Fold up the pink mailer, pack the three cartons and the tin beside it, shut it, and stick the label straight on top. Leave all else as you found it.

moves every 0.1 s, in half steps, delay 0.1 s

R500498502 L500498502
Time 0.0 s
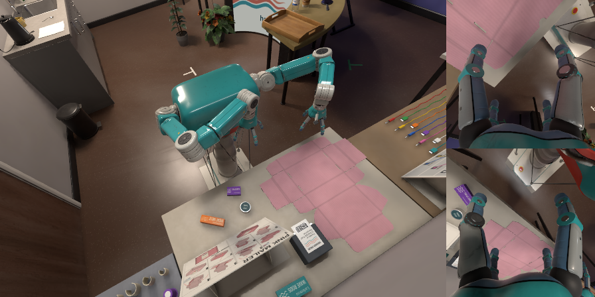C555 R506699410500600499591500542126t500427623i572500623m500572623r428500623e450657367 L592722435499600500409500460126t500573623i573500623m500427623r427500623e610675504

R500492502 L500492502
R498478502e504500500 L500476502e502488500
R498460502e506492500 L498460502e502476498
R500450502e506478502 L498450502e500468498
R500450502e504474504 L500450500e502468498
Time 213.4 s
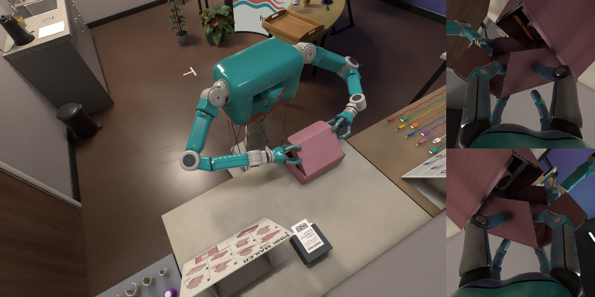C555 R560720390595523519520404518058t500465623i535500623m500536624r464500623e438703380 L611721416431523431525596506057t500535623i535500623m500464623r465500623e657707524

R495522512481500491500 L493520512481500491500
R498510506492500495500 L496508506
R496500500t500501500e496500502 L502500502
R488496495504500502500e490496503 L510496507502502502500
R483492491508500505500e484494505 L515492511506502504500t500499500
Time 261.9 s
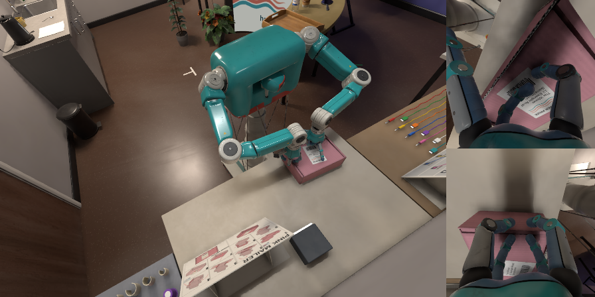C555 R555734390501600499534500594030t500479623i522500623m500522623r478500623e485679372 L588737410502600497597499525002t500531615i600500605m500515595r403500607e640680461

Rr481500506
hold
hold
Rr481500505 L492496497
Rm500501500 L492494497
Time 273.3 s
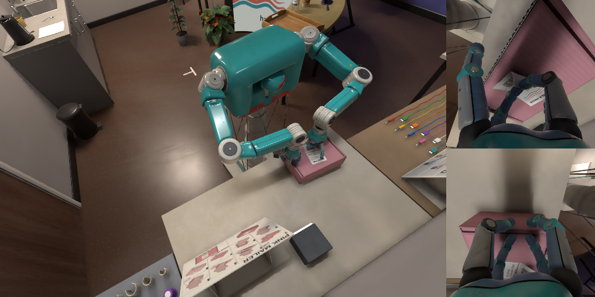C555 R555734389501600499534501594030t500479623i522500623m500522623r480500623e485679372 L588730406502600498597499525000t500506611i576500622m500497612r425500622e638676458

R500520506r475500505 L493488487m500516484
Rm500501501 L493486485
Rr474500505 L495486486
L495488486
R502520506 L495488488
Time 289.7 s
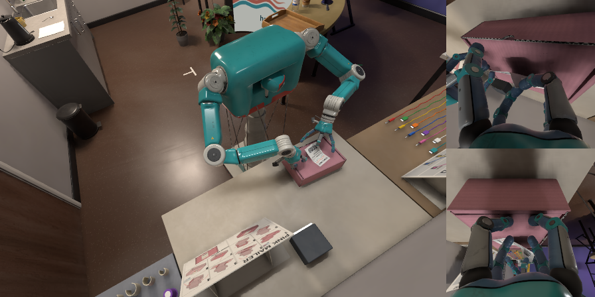C555 R563732388543588517530468590038t500475622i526500623m500527623r474500623e469688374 L590727404470580448540560569000t500506611i576500622m500497611r425500622e649694488

Rt500486504i506500501 L498484496
Rt500485504 L498484494
Ri506500501 L498482494
L496482494
Ri506500502 L499480492
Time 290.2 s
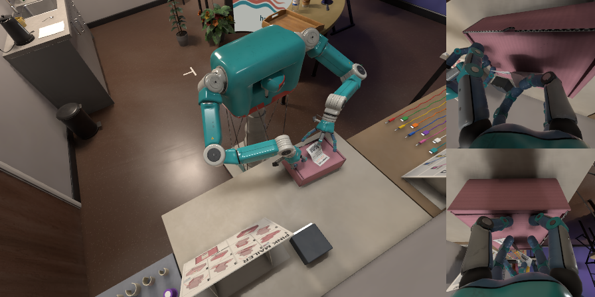C555 R563732388543588517530468590039t500475622i527500623m500527623r474500623e469688374 L591724403470580448540560569000t500506611i576500622m500497611r425500622e650693487

L499480492
L498482494
hold
hold
hold
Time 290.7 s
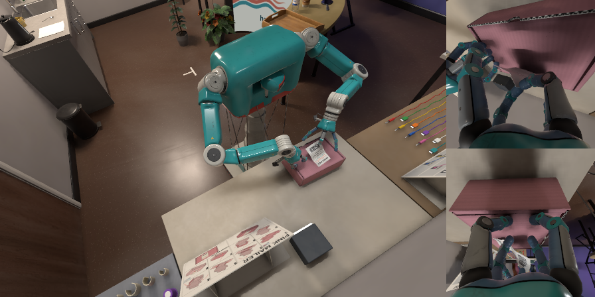C555 R563732388544588517530468590039t500474623i528500623m500527623r474500623e469688374 L591720401470580448540560569000t500506611i576500622m500497610r425500622e650691485

hold
Ri504500501
hold
L502500498
Lt500487490m500520476
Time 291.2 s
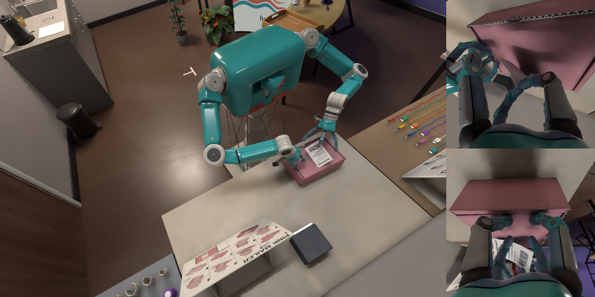C555 R563732388544588517530468590039t500474623i528500623m500527623r474500623e469688374 L591720401470580448540560569000t500506611i576500622m500497610r425500622e650691485

Ri503500501 L502500498
hold
Rt500487503
L498500500500498500500
L494506502502490500500
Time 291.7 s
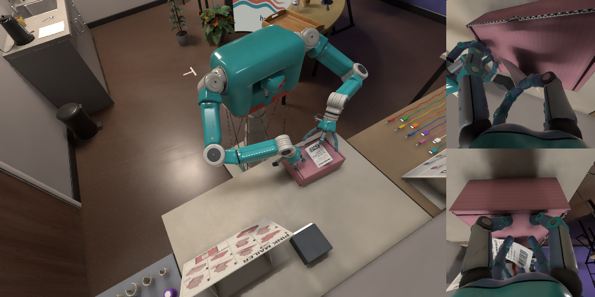C555 R563732388544588517530468590039t500474623i528500623m500527623r474500623e469688374 L591721401470580448540560569000t500506611i576500622m500497610r425500622e650691485

L490512505504484498500
Rt500487504i502500502 L490512505502484498500
L490510505502484498500
L490510505502484500500
Rt500488503i502500501 L492510503502488500500
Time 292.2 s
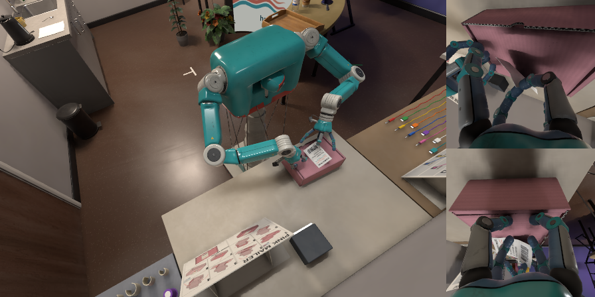C555 R563732388544588517530468590040t500474623i527500624m500527623r474500623e469688374 L589723402478581446531559575000t500506611i576500622m500497610r425500622e647694484

Rt500488503 L496510500502494500500
L498508500
L500504500500498500500
L500502498
Ri502500500
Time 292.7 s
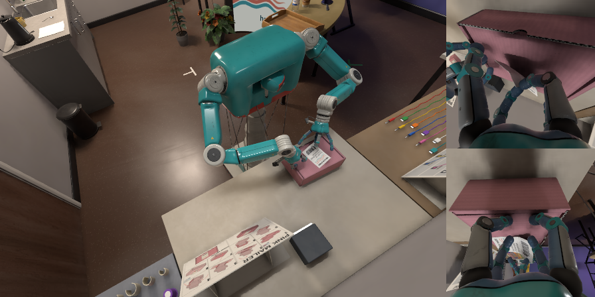C555 R563732388544588517530468590040t500474623i527500624m500527623r474500623e469688374 L588726403481582445526558577000t500506611i576500622m500497610r425500622e645697484

Rt500489503
hold
Ri501500500
L502498500500504500500t500487488m500520477
L500498502500510500500
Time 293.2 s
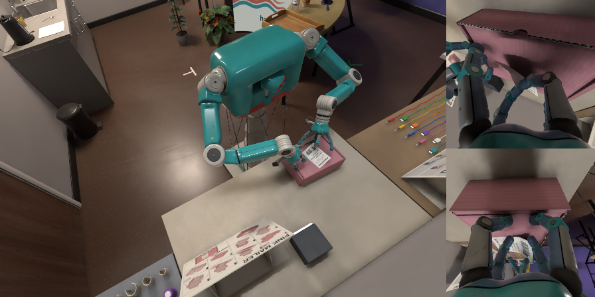C555 R563732388544588517530468590039t500474623i527500623m500527623r474500623e469688374 L588726403481582445526558577000t500506611i576500622m500497610r425500622e645697484

Ri501500501 L500498502500514500500
L500500500500516500500
L500498500500516500500
L500498502500514500500
L498498500500510500500
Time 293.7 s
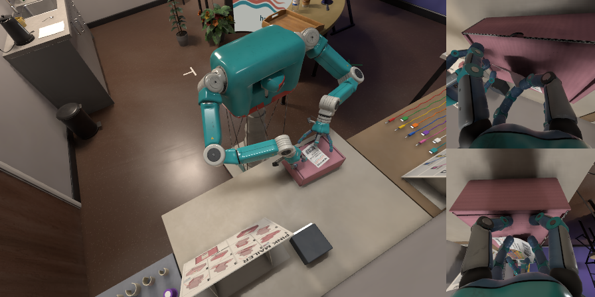C555 R563732388544588517530468590039t500474623i527500623m500527623r474500623e469688374 L587726403475582448536558573000t500506611i576500622m500497610r425500622e647695485

L498500500500506500500
hold
Ri501500501 L502498500
Lm500519478
L502498498500502500500
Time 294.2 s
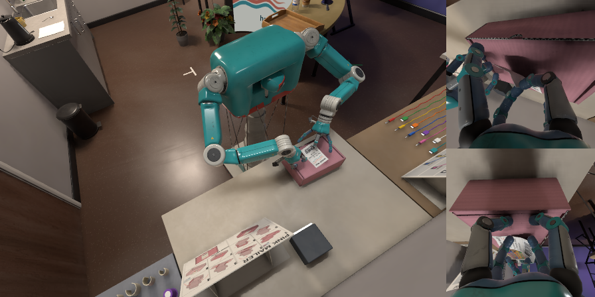C555 R563732388544588517530468590039t500474623i527500623m500527623r474500623e469688374 L587726403472582449539558571000t500506611i576500622m500497610r425500622e648694485

L504500498500506500500
Ri501500500 L506500498500508500500
L506498498500508500500
L506498496500508500500
L506498496500508500500
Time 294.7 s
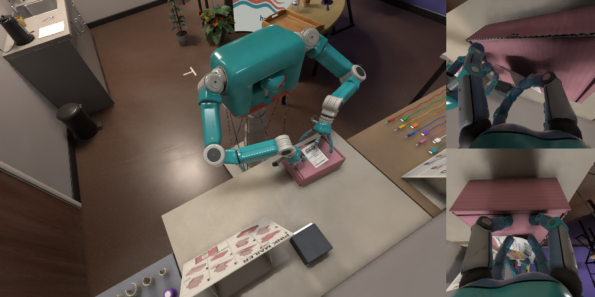C555 R563732388544588517530468590039t500475623i527500623m500527623r474500623e469688374 L588726403469581451543558569000t500506611i576500622m500497610r425500622e649693485

L504498498502506500500
hold
L502500498
hold
Ri500500501
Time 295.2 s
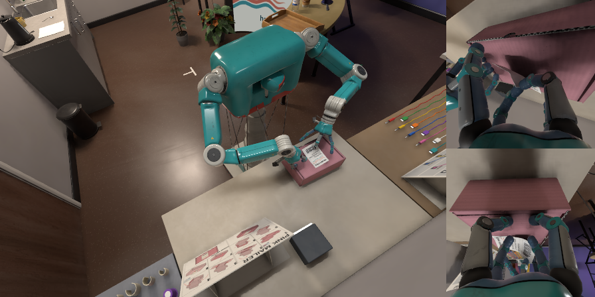C555 R563732388544588517530468590039t500475622i527500623m500527623r474500623e469688374 L589726403467582453546557568000t500506611i576500622m500497610r425500622e649692485

R500508502 L500498500
R500494502 Lt500486487m500519479
R516480495t500489503
R541470483
R562470480t500501499i500500499
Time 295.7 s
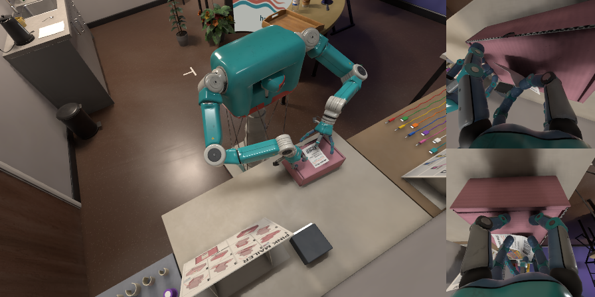C555 R565730388543589518530467590047t500466625i527500624m500527623r474500623e470687374 L589726403467582453546557568000t500506611i576500622m500497610r425500622e649692485

R574480481t500508498
R573494489t500509498
R562506496498500500500
R544512501
R526516504
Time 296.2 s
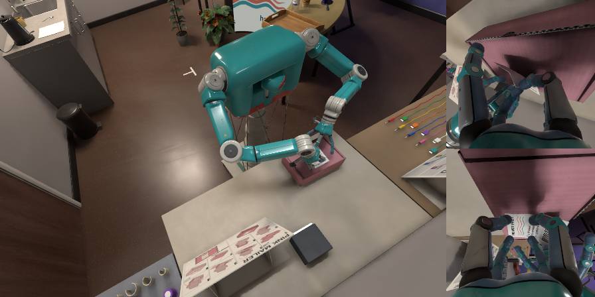C555 R583727384543588518530467589041t500472624i527500623m500527623r474500623e488684375 L589726403467582453546557568000t500506611i576500622m500497610r425500622e649692485

R512516503
R504512502
R500510502 Lm500519480
R500508502
R500510504
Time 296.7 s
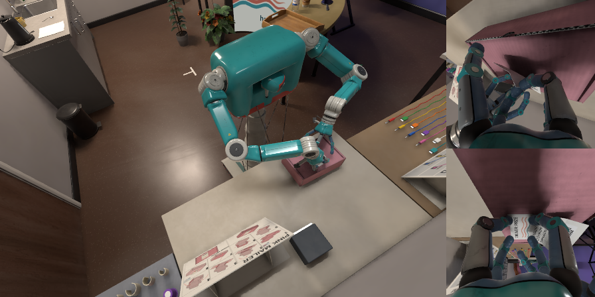C555 R587731384543588518530467590039t500474623i527500623m500527623r474500623e492686377 L589726403467582453546557568000t500506611i576500622m500497610r425500622e649692485

R500512504
R500512504t500497501
Rt500496502i501500501
Rt500495502
Rt500494502
Rt500493502i502500501
Lt500492493m500510491
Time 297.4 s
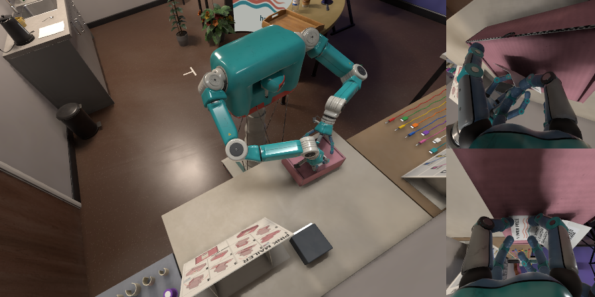C555 R587732384543588517530468590037t500476622i525500622m500527623r474500623e492686377 L589726403467582453546557568000t500506611i576500622m500497610r425500622e649692485

R500512504t500492503i503500502 Lt500500501m500501500
Lt500502500m500499500
Rt500491503 Lt500503500m500497500
Ri504500502 Lt500504499m500496499
Rt500490504 Lt500508500i506500497m500490500r494500497
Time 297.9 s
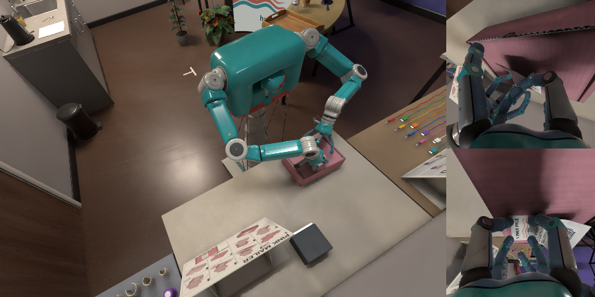C555 R587732384543588517530468590038t500476622i525500623m500527623r474500623e492686377 L589726403467582453546557568000t500508611i576500622m500495611r425500622e649692485

Ri505500502 Lt500518500i512500493m500483501r489500494
Rt500489504 Lt500522501i516500490m500483501r485500491
Ri506500501 Lt500519500r488500493
Lt500512498i510500493r492500495
Rt500488503 L502498504i506500495r494500495
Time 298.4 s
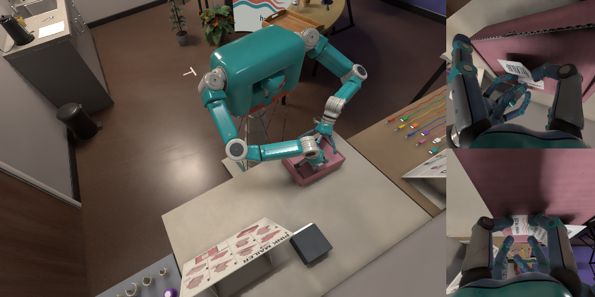C555 R587731384544588517530468590038t500475623i526500623m500527623r474500623e492686377 L589726402467582452546558568041t500532612i591500613m500477611r410500613e649692485

L502500506t500502498r495500496
Rt500487503i505500501 L503502508t500499498
L502502506t500492500i502500498
Rt500486503i506500501 L502504502t500490501i502500498
L502504502i502500498
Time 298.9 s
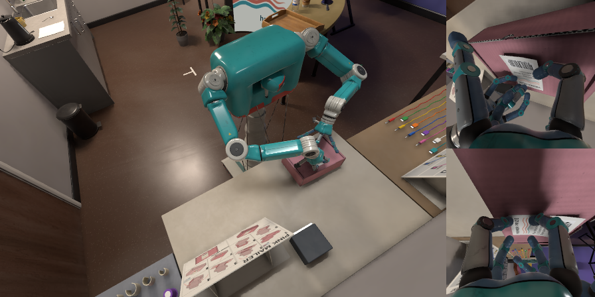C555 R588731384544588517530468590038t500475622i526500623m500527623r474500623e492686377 L589727404467582453546558568042t500531610i593500611m500476611r404500608e650692486

Rt500486504 L502502502
Rt500486504i505500502 L500502502i502500498
Rt500486504 L502502502i502500498
Rt500485504 L504500502i502500498
L506500506
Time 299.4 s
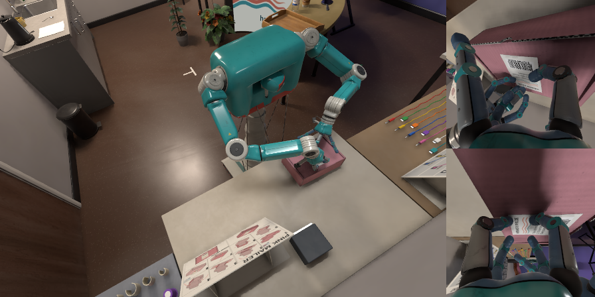C555 R588731384544588517530468590039t500475623i527500623m500527623r474500623e492686377 L589728404467582453546557568036t500525611i591500613m500476611r404500609e650693487

L505500510
L507498513
Rt500486503i504500501 L509496515
L513494519
Ri503500501 L516492523
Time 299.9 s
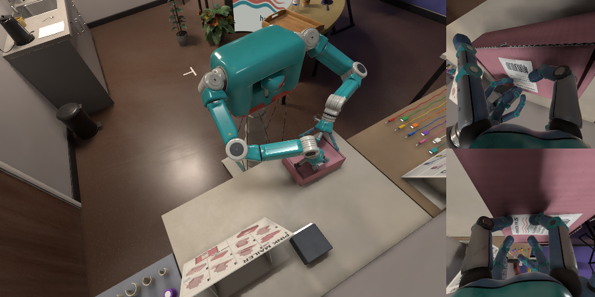C555 R588731384544588517530468590039t500474623i527500623m500527623r474500623e492686377 L591728408468582453546557568036t500525611i590500614m500476611r404500609e651692490

L518488523
L522482524
L519484519
L509492511
hold
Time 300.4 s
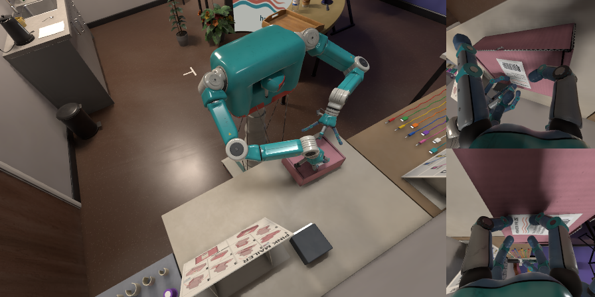C555 R588731384544588517530468590039t500474623i527500623m500527623r474500623e492686377 L596725414468582453546558568036t500525611i590500614m500476611r404500609e655689497

L500498498
Ri502500501
hold
L504498498502500498500
L522492498515494491500
Rt500487502 L540488495529488484500
L553490492537484481500
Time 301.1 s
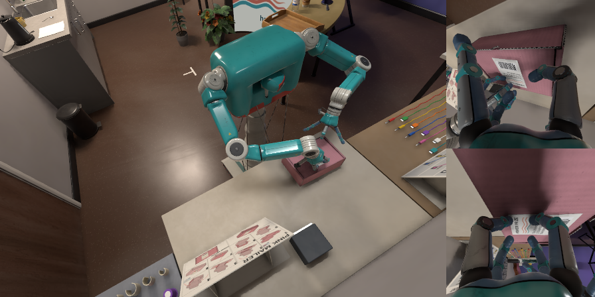C555 R588731384544588517530468590039t500474623i527500623m500527623r474500623e492686377 L600724414473587458546550573036t500525611i590500614m500476611r404500609e656687495

Ri502500501 L557494492542482479500
L557502492542482479500
Rt500488503 L555508492538484479500
L547512493533486482500
Rt500488504 L536510497527488486500
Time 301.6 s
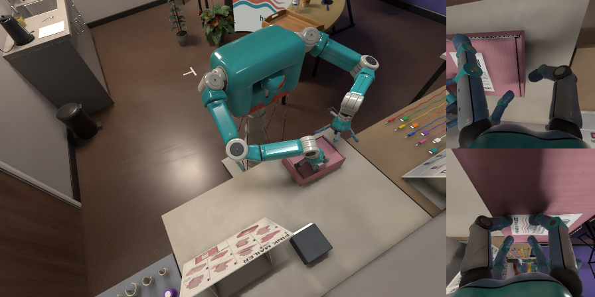C555 R588731385544588518530468590040t500474622i527500623m500527623r474500623e493686378 L615725413495599490539511591036t500525611i590500614m500476611r404500609e655677481

L520506497515494491500
hold
Ri502500501
Rt500488503
hold
Rt500489503
Lt500502502i503500498m500498502r501500501
Lt500511509i498500501m500488509r507500505
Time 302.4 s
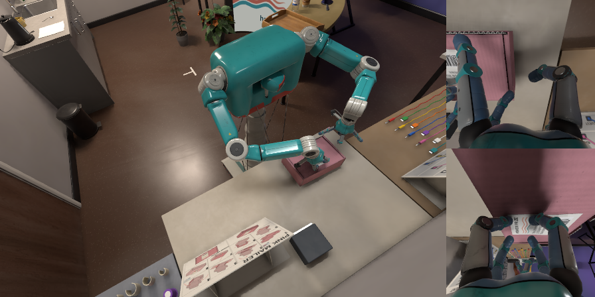C555 R588731385544588517530468590040t500474622i527500623m500527623r474500623e492686378 L619726413500600500536500593036t500525611i590500614m500476611r404500609e653675476

Lt500524513i490500506m500470514r515500511
Lt500541510i484500509m500460510r520500512
Lt500533504i485500508m500464503r517500510
Lt500523499m500477498
Lt500510498
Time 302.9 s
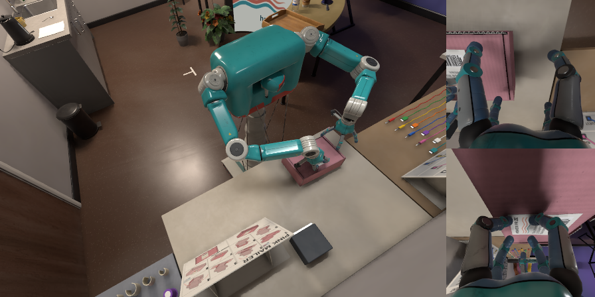C555 R588731385544588517530468590040t500474622i527500623m500527623r474500623e492686378 L619726413500600500536500593118t500565625i576500622m500434625r424500622e653675476

Lt500505499
Rt500490504
R496512498 L500500500t500490500i491500500m500508500r509500500
R496506498 L502502500t500488500i488500500m500512500r513500500
R496500502t500489503 L502504500t500489499i489500499m500511499
R495490508i501500500 L500506500t500493499i490500499m500510499r509500499
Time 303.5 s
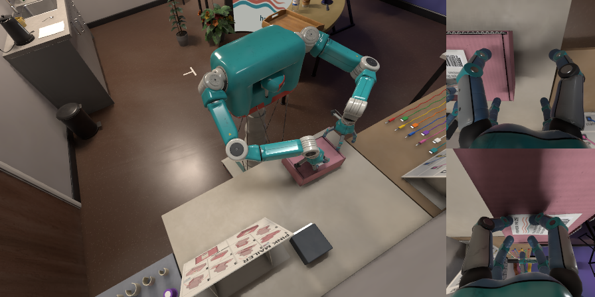C555 R588731384543588517530468590039t500474624i528500624m500527623r474500623e492686377 L619727413500600500536500593112t500562624i563500624m500437624r437500624e653676476

R491486519i499500499 L498508500t500494500i489500500m500511500r510500500
R485486537t500495501 L498508500t500495500i489500500m500510500r511500500
R480490551t500504499 L500506502t500495500i495500500m500505500r504500500
R476496558t500508498 L500506502t500494500i496500500m500504500r504500500
R476504550t500508498 L500506502t500501500i495500500m500506500r504500500
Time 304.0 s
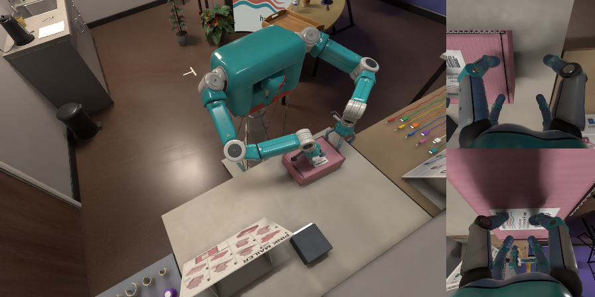C555 R584729393543588517530468590047t500467625i527500623m500527623r474500623e490686377 L619730412500600500536500593091t500553623i551500623m500449623r449500624e653677477

R481508539t500505498 L498506502t500492500i480500498m500520498r519500498
R488510525 L498506502t500497500i499500500m500501500r501500500
R495512512 L500506502t500492500i494500500m500506500r508500500
R500510504 L500508500t500501500i509500501m500491501r492500501
R500508502 L500508500t500501500r495500500
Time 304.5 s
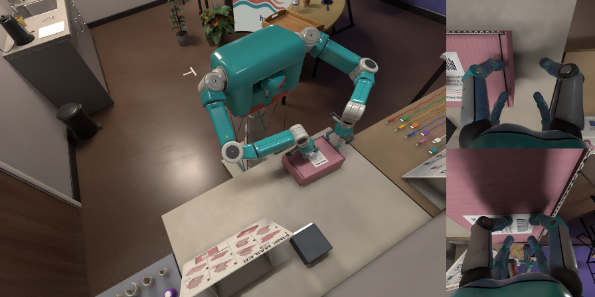C555 R581732400543588517530467590039t500474623i527500623m500527623r474500623e487690378 L619732412500600500536500593075t500547623i542500623m500458623r457500623e652678477

R500510502 L500508502
R500510504t500498501 L500508502
R502510504 L500508500
Rt500496502 L500508500
R506510506i501500501 L500506502
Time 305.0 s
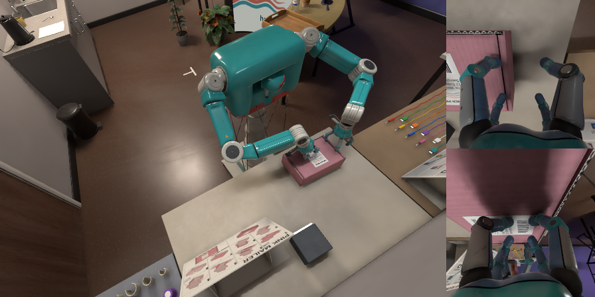C555 R581732400544588517530468590038t500476622i526500622m500527623r474500623e487690378 L619734412500600499536500593082t500548623i548500624m500453623r452500623e652679477

R511510509t500495502 Lm500498500
R517510511t500494503 L500504502
R521510512
R517510509t500493503i503500501
R510510507t500492503i503500502
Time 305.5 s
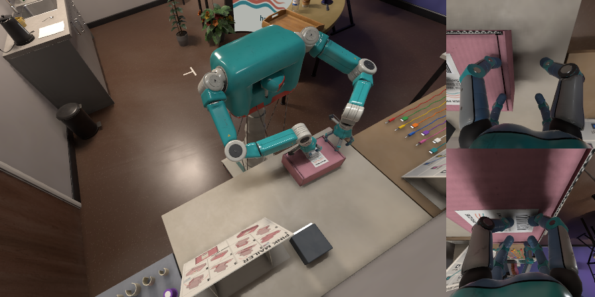C555 R584732402543588517530468590037t500476622i525500623m500527623r474500623e490690379 L619735412500600499536501593083t500548623i548500624m500452623r452500623e652680477

Li501500500m500498501
Rt500491503 Li501500499m500497500
Rt500491503
R506512504t500491503i504500501 L500506502
R512512507t500490503 L500508502m500497501
R519512509 L500510502
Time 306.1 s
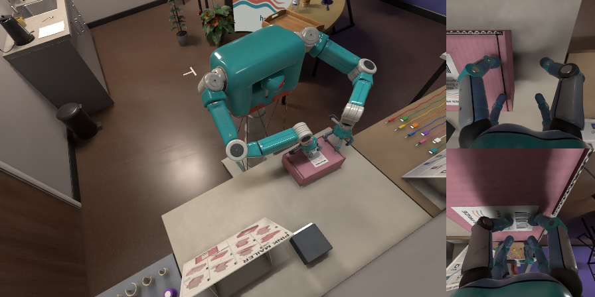C555 R585732403543588517530468590039t500475623i526500623m500527623r474500623e492690379 L619735412500600499536501593083t500548623i549500623m500452622r452500623e652680477

R525512512t500490503 Li500500501
R527512514 L500510500504500500500
R529514514
R527514512 Lm500496502
R525514512
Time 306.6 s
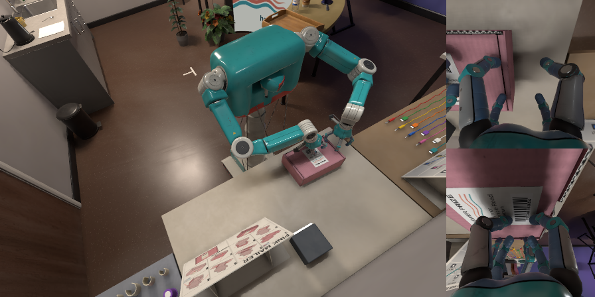C555 R592732406543589516530468590041t500473623i528500624m500527623r474500623e498689382 L619735412499600498536502593083t500548623i549500623m500452623r452500623e652680478

R522514506i501500500
R519514493 Lm500495501
R515514481 Lm500494501
R514512473
R512510467
